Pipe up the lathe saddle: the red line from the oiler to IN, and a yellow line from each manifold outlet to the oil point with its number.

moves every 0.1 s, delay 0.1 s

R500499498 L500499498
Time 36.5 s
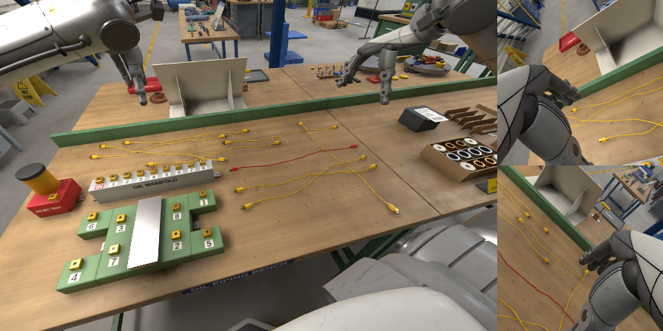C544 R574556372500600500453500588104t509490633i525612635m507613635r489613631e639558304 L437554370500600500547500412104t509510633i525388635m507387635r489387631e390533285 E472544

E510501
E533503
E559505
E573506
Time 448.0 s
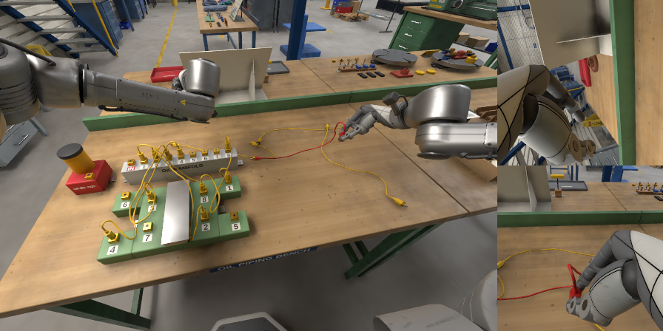C546 R577596373449586510520500598002t516537634i517562636m507549568r489547560e648527274 L439581403416551515482500402016t515472634i517427635m507453580r489457571e409531317 E491546

B473474475
L507493494500500501500 B465467467
B460462463
B460462463
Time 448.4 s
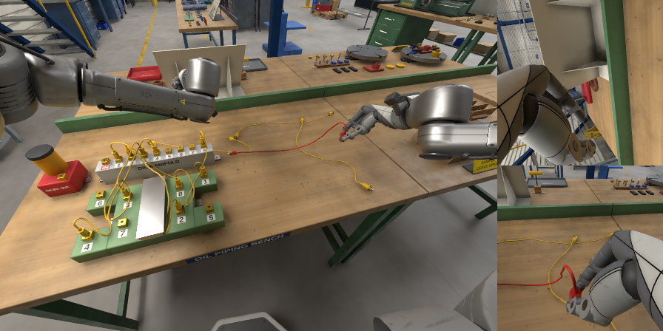C546 R577596372450586510520500598002t516537634i517562636m507549568r489547560e645526276 L440580402416551515482500402016t515472634i517427635m507453580r489457571e406530317 E491546

L497502501 B464466466
B471473473
B481482482
B492492492
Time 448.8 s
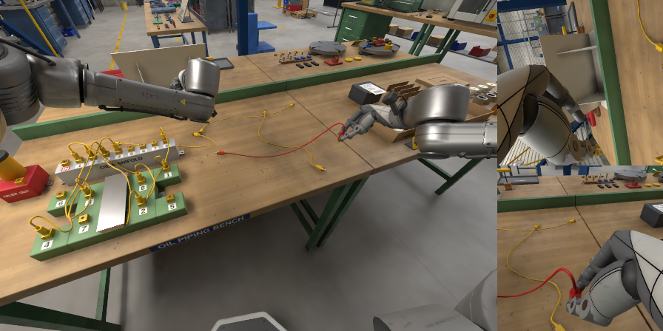C545 R576596374449585510520500598002t516537634i517562636m507549568r489547560e645527277 L439581404415551515483500402016t515472634i517427635m507453580r489457571e406531318 E491546

hold
hold
hold
hold
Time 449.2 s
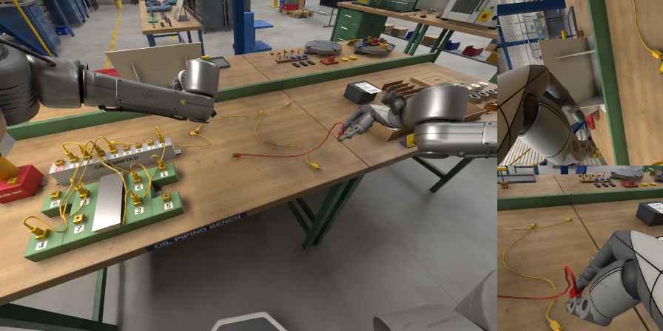C546 R577596373450586510520500598002t516537634i517562636m507549568r489547560e649527274 L439582403416552515483499402016t515472634i517427635m507453580r489457571e410531317 E491546

R503498496
hold
hold
hold
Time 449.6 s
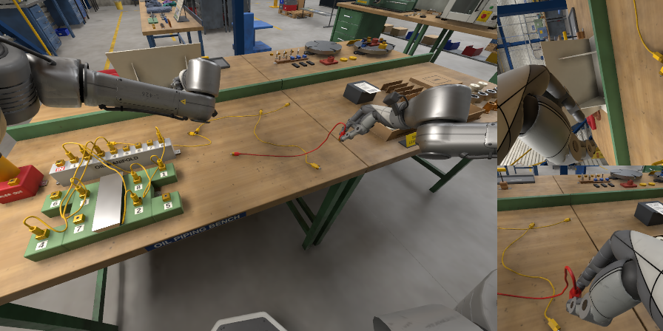C546 R577596373449586510520500598002t516537634i517562636m507549568r489547560e648527274 L439581403415551515482500402016t515472634i517427635m507453580r489457571e409530318 E491546

hold
hold
R499499499 L503502497
R498499501 L507507497
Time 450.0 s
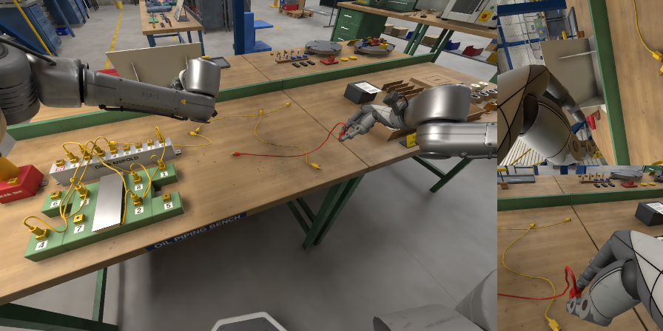C546 R577596373449586510520500598002t516537634i517562636m507549568r489547560e648527274 L440581403416551515482500402016t515472634i517427635m507453580r489457571e410530317 E491546

R497500503 L514515497
R496501505 L521522497
R496501506 L526528496
R495501506 L530531495
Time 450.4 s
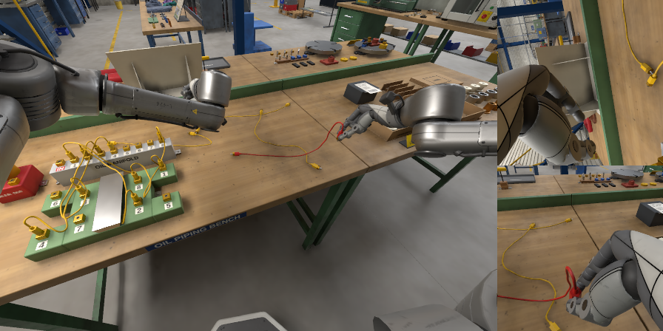C546 R576597375449586510520500598002t516537634i517562636m507549568r489547560e648527276 L447589402416551515482500402016t515472634i517427635m507453580r489457571e414535320 E491546

R493501506 L532533494e530522510
R492501506 L531534493e529522508
R489501506 L531534493e530525507
R486501504 L529534494e530527506
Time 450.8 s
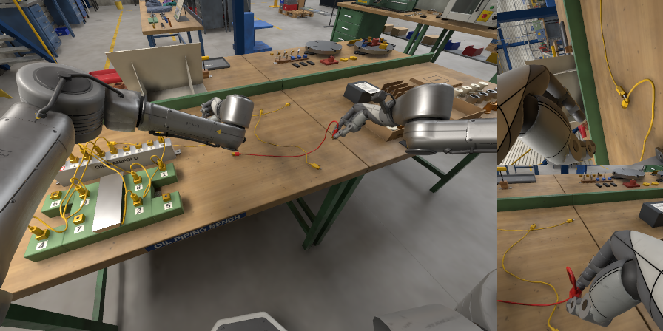C546 R573598379449586510520500598002t516537634i517562636m507549568r489547560e646528280 L461604400415551515483500402016t515472634i517427635m507453580r489457571e426544324 E491546

R486500503 L526530495
R486500501 L521525494
R489499500 L514517495
R493500499 L508511496
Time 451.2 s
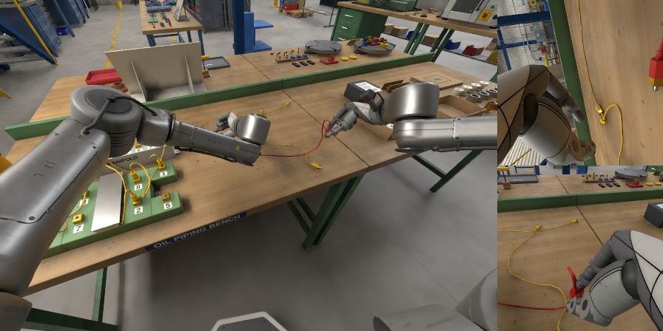C546 R567598380449586510520500598002t516537634i517562636m507549568r489547560e644529285 L472616398415551515483500402016t515472634i517427635m507453580r489457571e437554325 E491546

L503505498
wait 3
R499499499
hold
L500498499
hold
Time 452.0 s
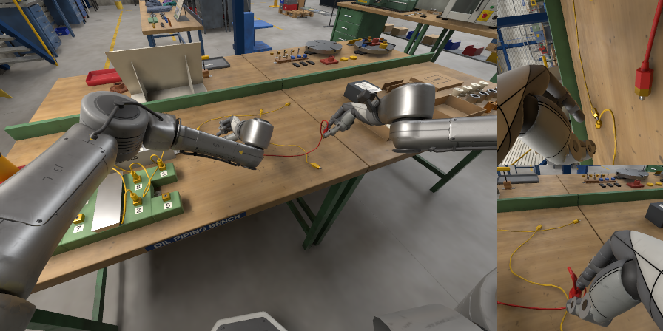C546 R566598380449586510520500598002t516537634i517562636m507549568r489547560e644530286 L473618398416551515482500402016t515472634i517427635m507453580r489457571e439556325 E491546

L500499499
hold
hold
hold
B500499500
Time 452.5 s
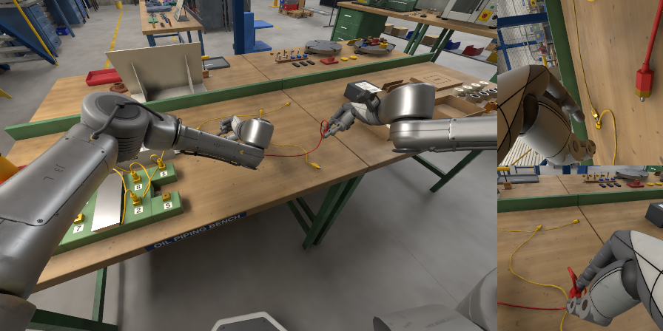C546 R566598380449586510520500598002t516537634i517562636m507549568r489547560e644530286 L473618398416551515482500402016t515472634i517427635m507453580r489457571e439556325 E491546

R497499499 B499497501
R496499499500501500500 B499496501
R495499498 B499494501
R493498498 B498492502
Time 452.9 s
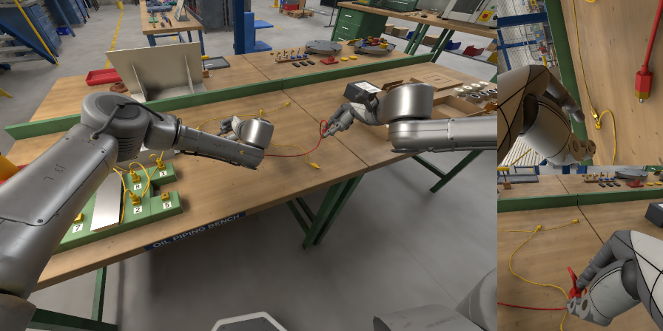C546 R566598380449586510521500598002t516537634i517562636m507549568r489547560e644530287 L474618398416551515482500402016t515472634i517427635m507453580r489457571e439556325 E491546

R492499498 B498490503
R492499498 B498489503
R491499499500501500500 B497488503
R489499499 B497487503
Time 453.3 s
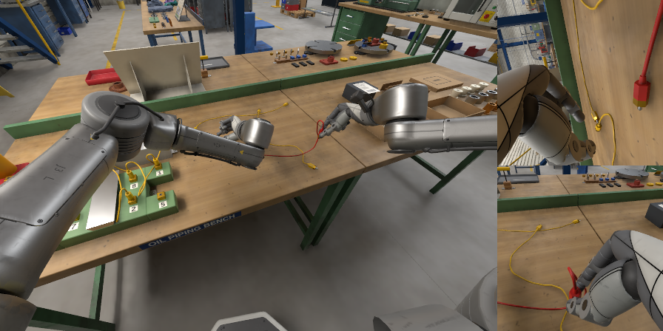C546 R562598380450586511521500598002t516537634i517562636m507549568r489547560e643530288 L474618398416551515482500402016t515472634i517427635m507453580r489457571e439556326 E491546

R489498498 B497486504
R489499498501501500500 B497485504
R488499498 B496485504
R487499498 B496484504
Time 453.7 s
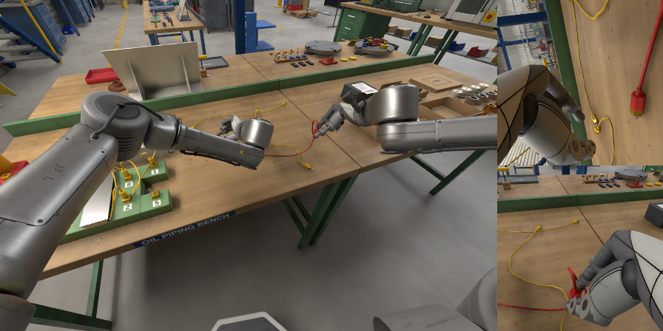C546 R558598380450586512523500597002t516537634i517562636m507549568r489547560e641531291 L474618398416551515482500402016t515472634i517427635m507453580r489457571e439556326 E491546

R487498498500501500500e493498512 B497484504
R488498498e494500511 B497484504
R488499499e494502511 B497485504
R488500499 B497485504
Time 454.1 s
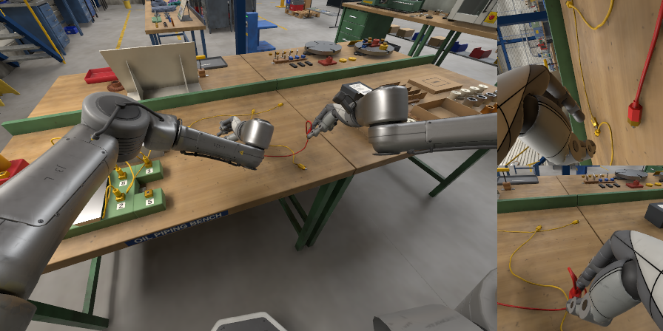C546 R553599380450586512524500597002t516537634i517562636m507549568r489547560e639532295 L473619398416551515482500402016t515472634i517427635m507453580r489457571e439557325 E491546

R489498499500501500500 B497486504
R490499498 B497487504
R490499498 B497488503
R491499499 B497489502
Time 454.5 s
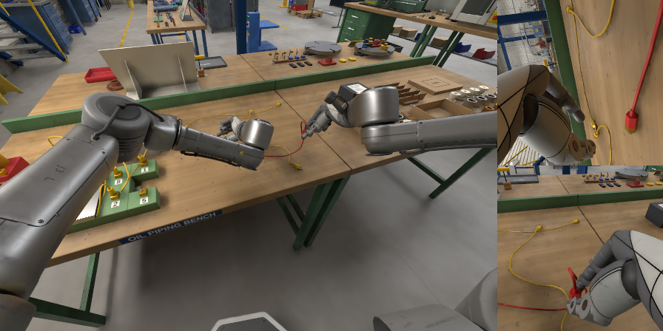C546 R548599380450586513525500597002t516537634i517562636m507549568r489547560e638533298 L473619398416551515482500402016t515472634i517427635m507453580r489457571e439557325 E491546

R492498499500501500500 B498490502
R493498498 B498491502
R494499499 B498493502
R496499499 B499496502
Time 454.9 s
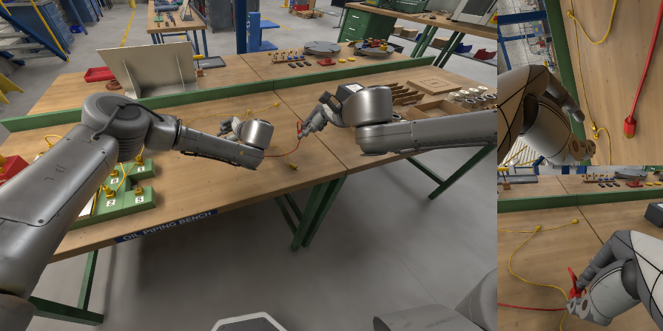C546 R546599380450586513526500597002t516537634i517562636m507549568r489547560e636533300 L473619398416551515482500402016t515472634i517427635m507453580r489457571e439557325 E491546

R497499498 B500498501
R497499498
hold
hold
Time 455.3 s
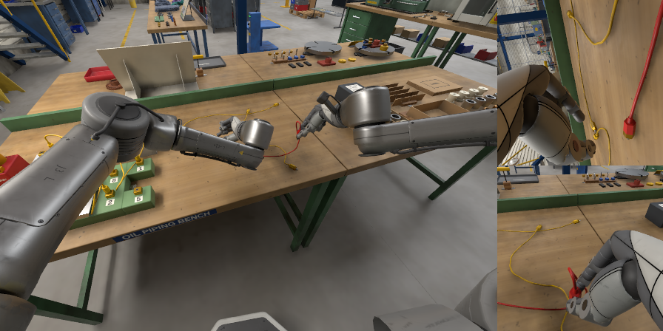C546 R545599380450586513526500597002t516537634i517562636m507549568r489547560e637534301 L473619398416551515482500402016t515472634i517427635m507453580r489457571e440557325 E491546

hold
L498505498500496500500t500499500
L496512497500491500500t501492499i501506499m500500499
L495518496500487500500t500498500i499501500m500501500
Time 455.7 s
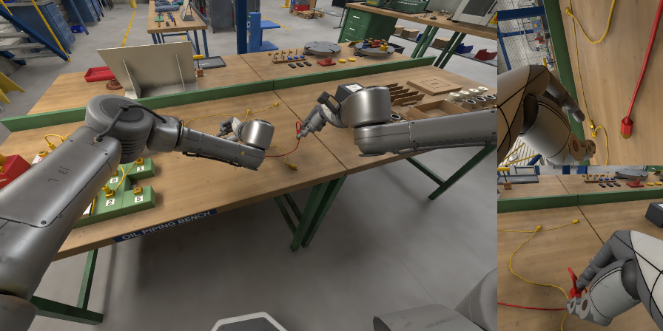C546 R545599380450586513526500597002t516537634i517562636m507549568r489547560e637534301 L473620398415551511487500401015t515471634i517427635m507453580r489457571e441558325 E491546

L495522495500487500500t500496499i500504499m500500499
L496523496501491500500t501487496i501512496m500500497r500499498
L498523497501496500500t500502501i500499501m500500501r500500501
L499518498i499495502m500500502r500500501
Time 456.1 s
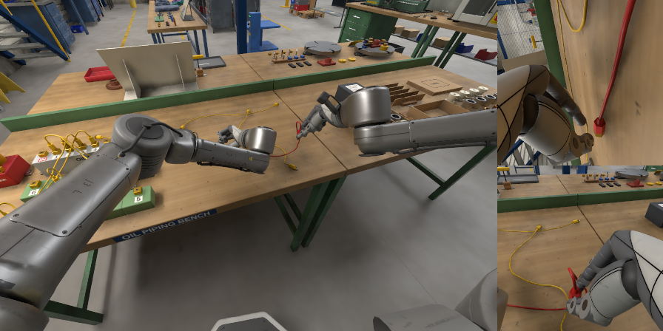C546 R545599379450586513526500597002t516537634i517562636m507549568r489547560e636534301 L471630396414551498503500400000t517461632i517437633m507453578r489456570e448567324 E491546

L499512498500500500500
L499506499
L499502499t500501500
hold
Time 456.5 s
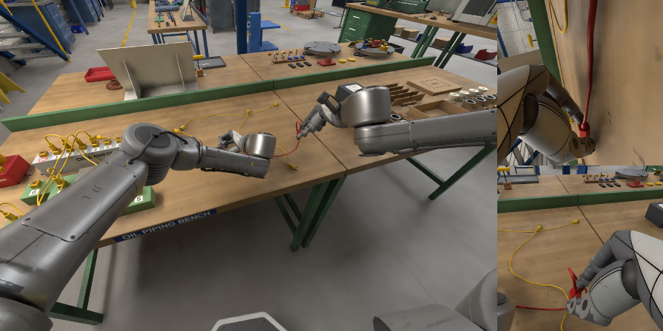C546 R545599380450585513526500597002t516537634i517562636m507549568r489547560e636534302 L471634396414551497503500400011t515469635i516430635m507453580r489456571e450572323 E491546

Li500498500
Lt500497500i500501500
Lt501494500i501504500
hold
Lt501493499i500505500
Lt502492499i501506500
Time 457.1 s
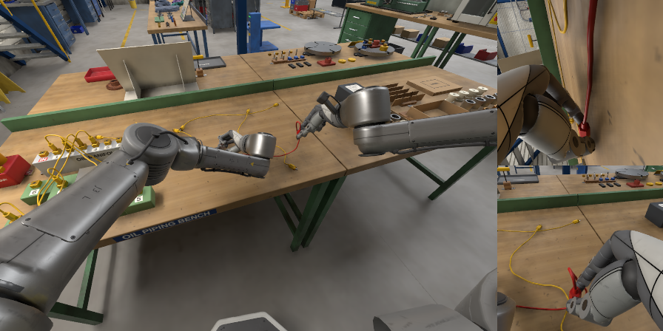C546 R545599380450585513526500597002t516537634i517562636m507549568r489547560e636534302 L471634396414551497503500400010t515468635i516431636m507453581r489456571e450572324 E491546

Li501507499
Lt501493499i501508499
Lt501492499i501508499
Lt501496499i501503499
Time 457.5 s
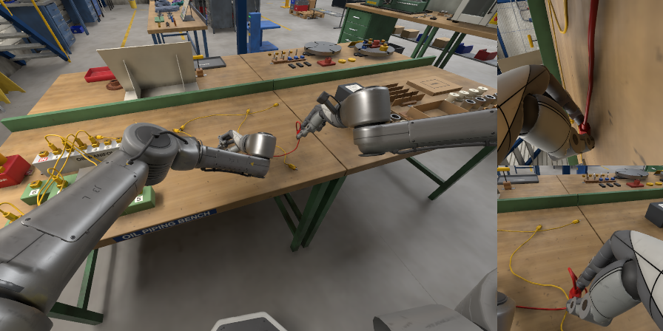C546 R545599380450585513526500597002t516537634i517562636m507549568r489547560e636534302 L471634397414551497503500400005t516465635i517434636m507453581r489456571e450572324 E491546

Lt501487496i502513496m500500498r500500499
Lt502476491i504523491m500500496r500500497
Lt504469487i506530486r500500497
Lt503470487m500500497r500500497
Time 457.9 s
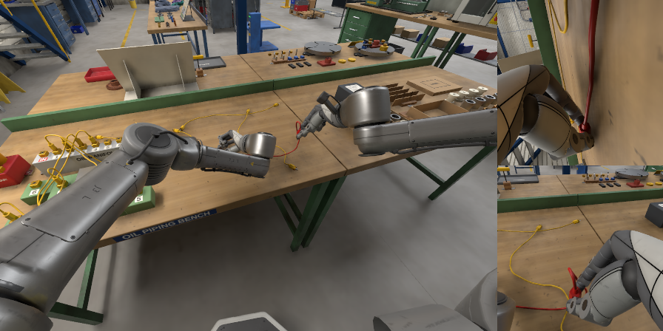C546 R545599380450585513526500597002t516537634i517562636m507549568r489547560e636534302 L471634397414551497503500400003t516463635i517436636m507453579r489456570e450572324 E491546

Lt504470487m500500497r500500497
Lt503470488m500500497r500500497
Lt503470488m500500497r500500497
Lt503470488m500500497r500499497
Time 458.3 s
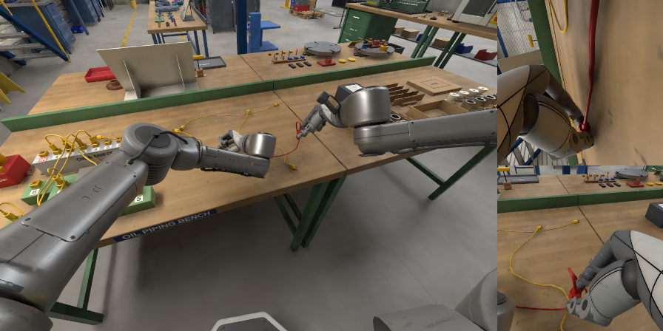C546 R545599380450585513525500597002t516537634i517562636m507549568r489547560e636534302 L471634397414551497503500400002t516463635i517437636m507453575r489456566e450572324 E491546

Lt504466485i507533484m500500497r500499497
L499500498t505462482i508536481m500500497r500499497
L499497498500500499500t505462481i508536480m500500497r500499498
R498499499 L498490498t505462481i508537480m500499497r500499498e499491502
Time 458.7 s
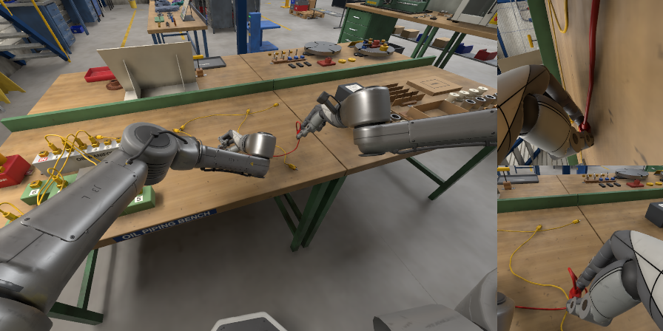C546 R545599380450586513526500597002t516537634i517562636m507549568r489547560e636534302 L471634396414551497503500400001t516462635i517438636m507452570r489455562e450571323 E491546

R497498499 L497482498501499499500t504465484i507534483r500499499
R491496499500499500500 L491474494502498497500t503473489i505527488m500499498r500499499
R483495499500497500500 L483470490503497495500t502481494i504519493m500499498r500499499
R472493500500496500500 L471470486506494492500t502480493i504520492m500500499
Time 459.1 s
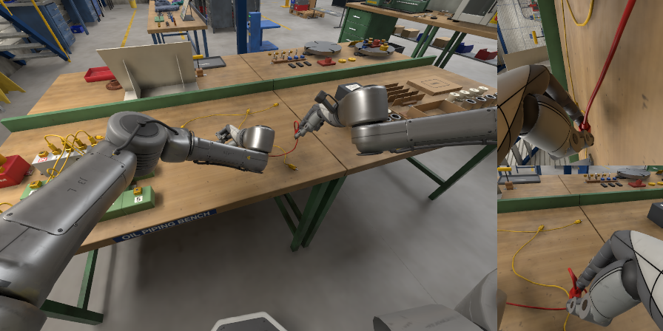C546 R542598380449585512524501597002t516537634i517562636m507549568r489547560e635534302 L469626395416554497505502400002t516462634i517437636m507451568r489454560e445566324 E491546

R464491502501495500500 L462471483508492490500t502475491i503524490e453482499
R459490503501494500500 L457471480509491489500t503472488i502527487e447482494
R458490502500494500500 L456471478509490488500t504469486i503531484m500500501e448483491
R459490501500494500500 L457472478509490488500t504466484i504534482e451473488
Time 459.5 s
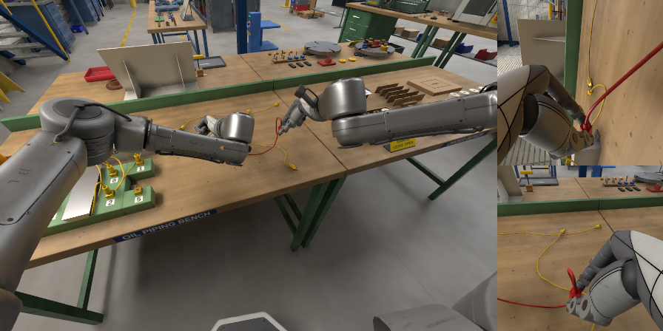C546 R527595381449585508516500599002t516537634i517562636m507549568r489547560e629534311 L454615387426567496517513402001t517462634i519438636m507451567r489453560e424558323 E491546

R460490501501494500500 L458473479508490489500t505463482i506536480e459460486
R460490502501494500500 L458473479508490489500t505463481r500500501e461455482
R459490502500494500500 L456472477509490488500t505463481e456466476
R457489502500494500500 L454472477509490487500t505463481e453478471
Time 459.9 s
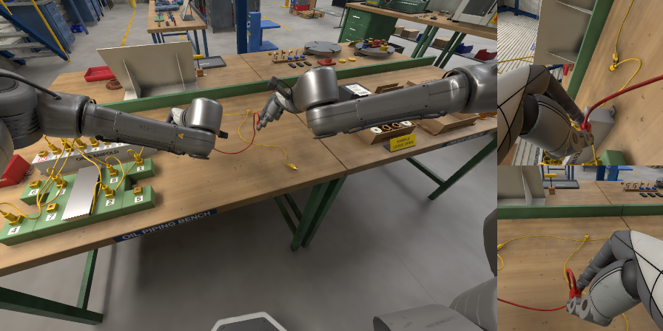C546 R510591382448585504507500600002t516537634i517562636m507549568r489547560e618533321 L437604378439579497532521408001t517461634i517438636m507451568r489453560e404542316 E491546

R456489502500494500500 L453472477509489487500t505463482
R457490502501494500500e466495519 L454473477509490488500t505463482
R458490502501494500500 L455473477509490488500t505463482
R460490502500494500500t504523492i504479492r500499501 L457473477509490488500t505463482
